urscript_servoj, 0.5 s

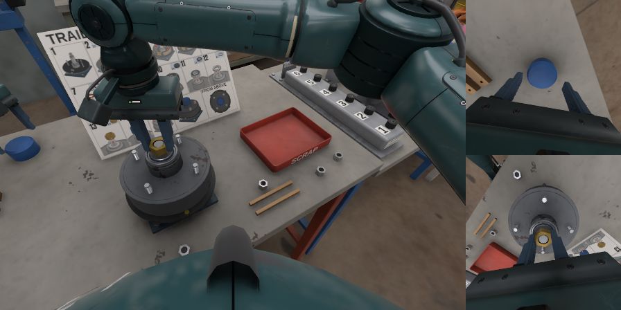R joints 99 -9 -88 76 98 -94 -94, 394 134 160, 0 -1 -100, 1 100 -1, 29. L joints 95 58 -110 49 -77 80 65, 520 552 56, 1 -1 -100, 97 -25 1, 80. Torso joints 365. Base. Camera 108 0 451, 66 0 -75, 0 -100 0
servoj([1.7289, -0.1578, -1.5280, 1.3207, 1.7190, -1.6334, -1.6452]) # right
rq_move(187) # right
servoj([1.6617, 1.0090, -1.9147, 0.8524, -1.3429, 1.3996, 1.1283]) # left
rq_move(69) # left
set_torso([0.365])
set_base([0.000, 0.000, 0.0000])

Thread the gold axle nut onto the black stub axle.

servoj([1.7669, -0.1721, -1.5773, 1.2958, 1.7764, -1.6058, -0.5082]) # right
rq_move(205) # right
servoj([1.6588, 1.0069, -1.9144, 0.8475, -1.3410, 1.3985, 1.1252]) # left
set_base([0.000, 0.000, 0.0005])
